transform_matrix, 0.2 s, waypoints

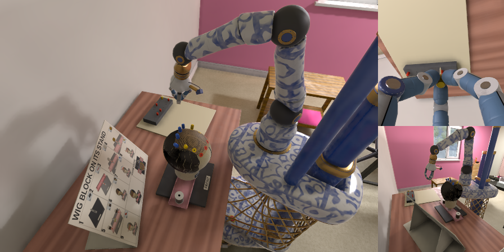R 480 103 252, 20 -16 -97, 50 86 -4, 5, tips 0 -10 146, 8 5 146, -10 5 146. Base. Camera 51 697 823, 37 -59 -71, -84 -55 2
matrix: -0.840 0.505 0.199 0.480 0.480 0.862 -0.160 0.103 -0.253 -0.039 -0.967 0.252; gripper: 0.005; thumb: 0.000 -0.010 0.146; index: 0.008 0.005 0.146; middle: -0.010 0.005 0.146
base: 0.000 0.000 0.000

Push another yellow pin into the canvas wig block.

matrix: -0.897 0.380 0.224 0.445 0.342 0.920 -0.192 0.132 -0.279 -0.096 -0.955 0.283; gripper: 0.014; thumb: 0.000 0.009 0.134; index: -0.016 -0.010 0.127; middle: 0.015 -0.009 0.127
